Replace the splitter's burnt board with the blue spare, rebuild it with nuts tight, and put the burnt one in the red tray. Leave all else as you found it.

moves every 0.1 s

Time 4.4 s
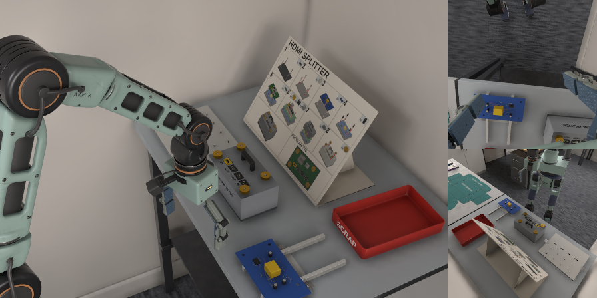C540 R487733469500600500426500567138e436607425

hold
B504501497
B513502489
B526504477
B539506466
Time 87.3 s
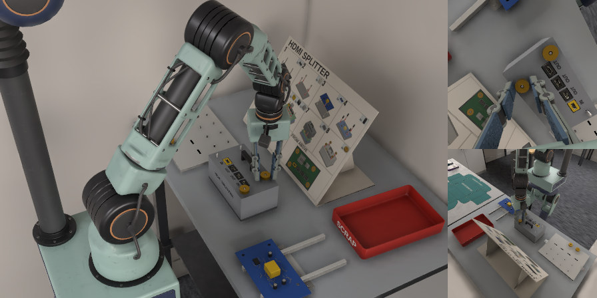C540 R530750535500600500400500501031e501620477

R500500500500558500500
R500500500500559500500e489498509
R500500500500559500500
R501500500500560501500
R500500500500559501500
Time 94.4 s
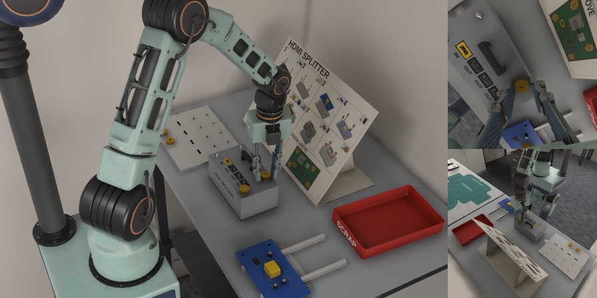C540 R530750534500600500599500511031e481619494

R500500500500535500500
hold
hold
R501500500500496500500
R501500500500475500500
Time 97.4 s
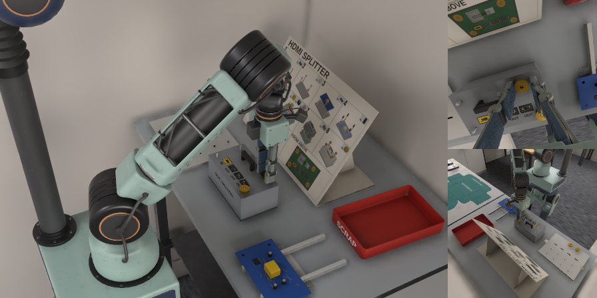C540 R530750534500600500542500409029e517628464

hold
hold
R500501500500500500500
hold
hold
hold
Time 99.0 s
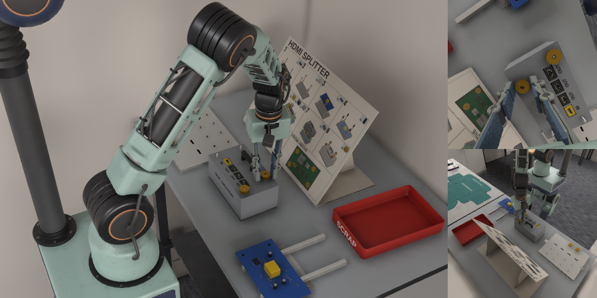C540 R530750535500600500400500490031e502620476

R500500500500558500500
R500500500500559501500
R500500500500559500500
R500500500500558500500
R500500501500560500500
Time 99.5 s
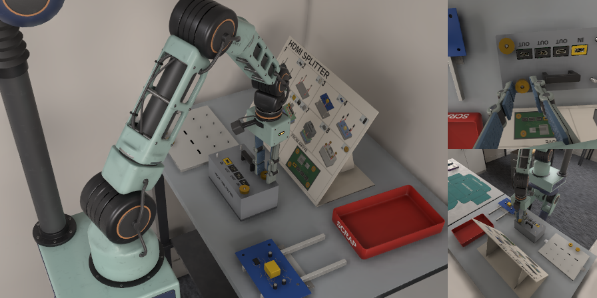C540 R530750535500600500448500585031e494618483

R501500500500559500500
R501500500500558500500
R500500500500558500500
R500500500500558500500
R500500500500558500500
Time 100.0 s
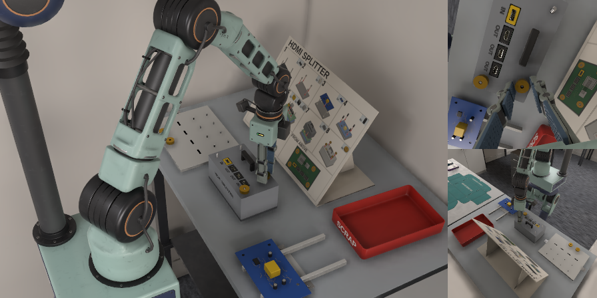C540 R530750535500600500554500584031e487618489

R500500499500559500500
R500500499500559500500
R500500500500559500500
R500500500500555500488
R500500500500534500500
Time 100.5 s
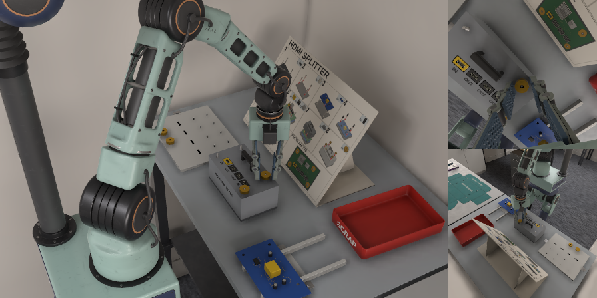C540 R530750535500600500600500490030e480619495

hold
hold
R501500500500496499500
R501500500500475499500
R501500500500452500500
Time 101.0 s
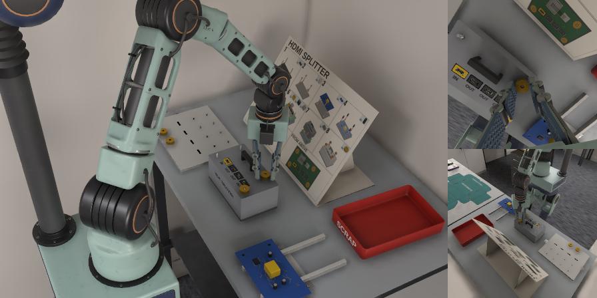C540 R530750535500600500600500496025e480619495

R501500500500443500500
R501500500500441500500
R500500500500441500500
R500500500500441500500e516499486
R500500501500441500500
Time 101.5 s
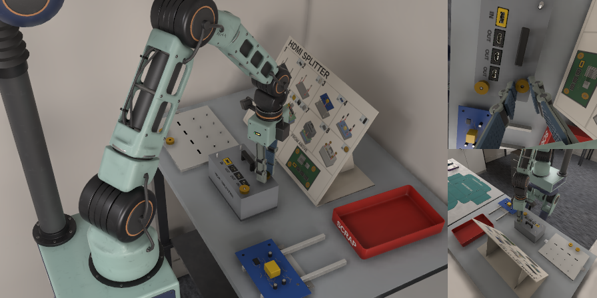C540 R530750535500600500548500588025e487618489

R500500500500441500500
R500500500500441500500
R500500500500442500500
R500500500500441500500
R499500500500441500500
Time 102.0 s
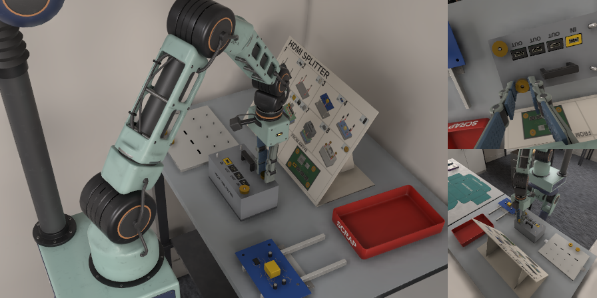C540 R530750535500600500443500582025e494618482

R499500500500440500500
R499500500500441500500
R499500500500441500500
R499500500500441500500
R499500499500441499500
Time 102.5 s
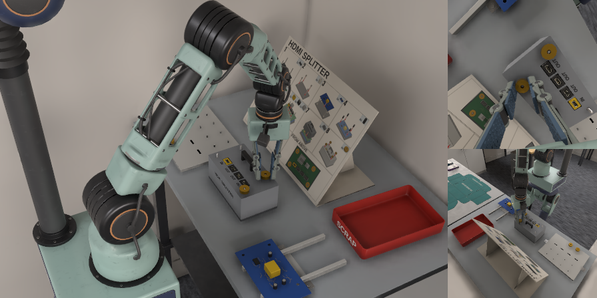C540 R530750535500600500402500483025e502620476

R500500499500442499500
R500500499500440500500
R500500499500440500500
R500500499500441500500
R500499499500441500500e519511485
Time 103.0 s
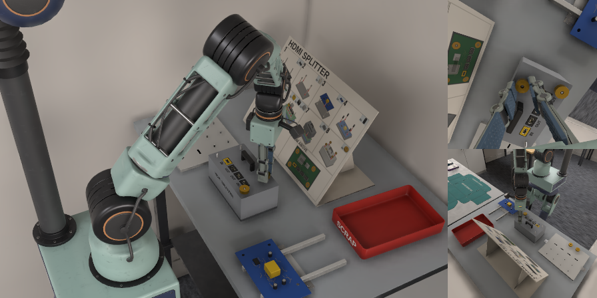C540 R530750535500600500462500407025e510624469

R500499499500441500500
R500499499500446500510
R500499500500466500506
R500499500500488500500
hold
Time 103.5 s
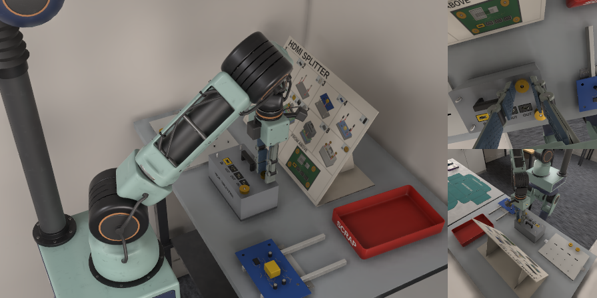C540 R530749534500600500547500411031e517628464

R500501500
hold
hold
hold
R500500500500525500500
R500500500500550500500
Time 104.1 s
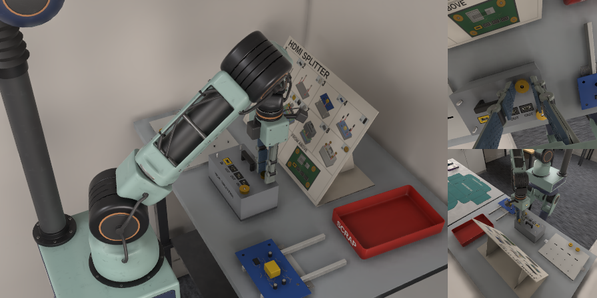C540 R530750534500600500533500405031e516627465

R499500501500559500500
R499500500500559500500
R500500500500559500500
R500499500500560500500
R500499500500558500500
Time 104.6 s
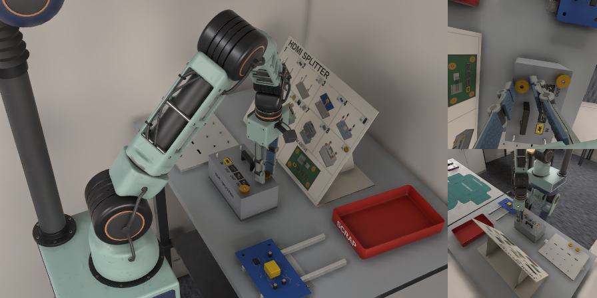C540 R530749534500600500429500430031e506622473

R500500500500558500500
R500500500500558501500
R500500501500560501500
R500500501500559500500
R500500500500559500500
